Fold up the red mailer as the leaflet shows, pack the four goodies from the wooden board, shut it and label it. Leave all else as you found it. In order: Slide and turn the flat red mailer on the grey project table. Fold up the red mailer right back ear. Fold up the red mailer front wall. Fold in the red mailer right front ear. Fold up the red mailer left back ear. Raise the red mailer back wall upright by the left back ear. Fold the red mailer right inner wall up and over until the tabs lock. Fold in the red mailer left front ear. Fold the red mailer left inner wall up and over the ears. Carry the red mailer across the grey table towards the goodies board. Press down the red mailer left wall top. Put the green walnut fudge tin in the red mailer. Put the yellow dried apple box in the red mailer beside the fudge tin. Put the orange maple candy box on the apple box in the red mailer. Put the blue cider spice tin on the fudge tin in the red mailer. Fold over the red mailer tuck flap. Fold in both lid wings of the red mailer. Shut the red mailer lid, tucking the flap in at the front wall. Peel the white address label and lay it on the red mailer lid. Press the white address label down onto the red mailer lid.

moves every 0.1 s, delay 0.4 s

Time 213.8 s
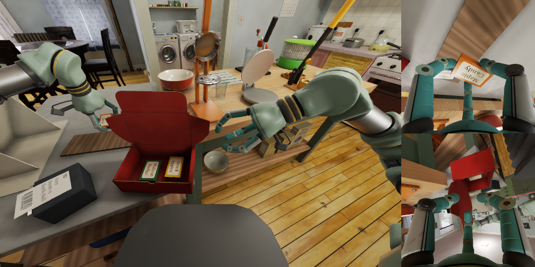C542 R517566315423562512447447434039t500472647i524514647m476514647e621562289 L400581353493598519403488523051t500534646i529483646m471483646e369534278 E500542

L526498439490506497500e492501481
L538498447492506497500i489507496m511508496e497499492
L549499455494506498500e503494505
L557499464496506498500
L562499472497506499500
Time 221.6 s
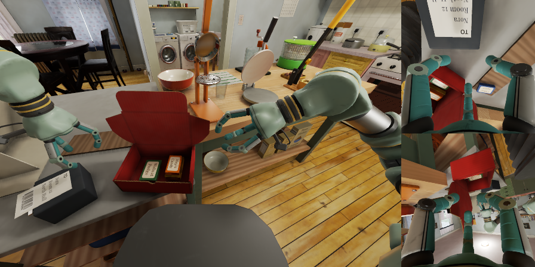C542 R517566316423562512447447434039t500472647i524514647m476514647e621562290 L403579318500600503404499529074t500545646i539477646m461478646e360536263 E500542

L515499563511493502500
L527499560510493501500
L540499551509493499500
L552499540507493498500
L558499529505494496500
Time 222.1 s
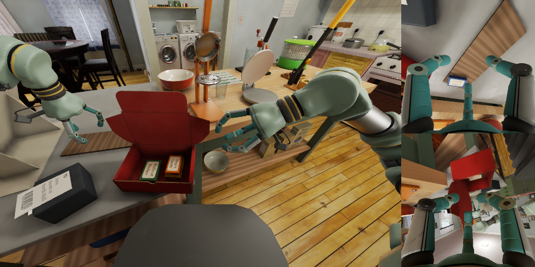C542 R517566316423562512447447434039t500472647i524514647m476514647e621562289 L397579345494598516402491518074t500545646i539477646m461478646e367533275 E500542

L560499522503494496500
L553499515502495496500
L542499510502496497500
L527499506
L513499503501499498500
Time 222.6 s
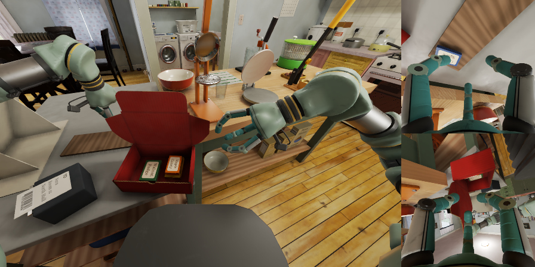C542 R517566315423562512447447434039t500472647i524514647m476514647e621562289 L419579363495597525400493507074t500545646i539477646m461478646e380532292 E500542

hold
L500499499
hold
hold
L498507496495500499500
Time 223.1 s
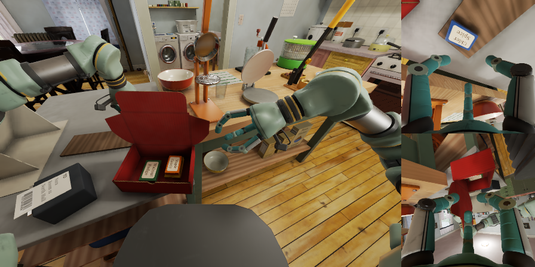C542 R516566315423562512447447434039t500472647i524514647m476514647e621562289 L431579366497597526400496503074t500545646i539477646m461478646e386532298 E500542

L496515493490500498500
L494525491484500497500
L493529490482500496500
L494533489482500496500
L496535489484500497500
L499533490490501498500
